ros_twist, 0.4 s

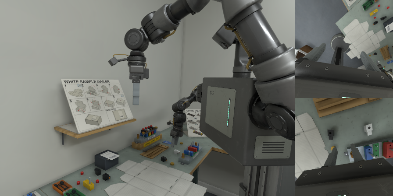R 161 -541 124, 11 -10 -99, -65 -76 1, 42. L 457 9 522, 0 0 -100, 0 -100 0, 110. Camera 467 640 605, -8 -99 -12, -100 8 3

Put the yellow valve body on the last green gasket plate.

right_twist: {linear: {x: 0.219, y: 0.137, z: -0.013}, angular: {x: -0.10, y: -0.11, z: 0.00}}
right_gripper: {position: 0.042}
left_twist: {linear: {x: 0.000, y: 0.000, z: 0.000}, angular: {x: 0.00, y: 0.00, z: 0.00}}
left_gripper: {position: 0.110}
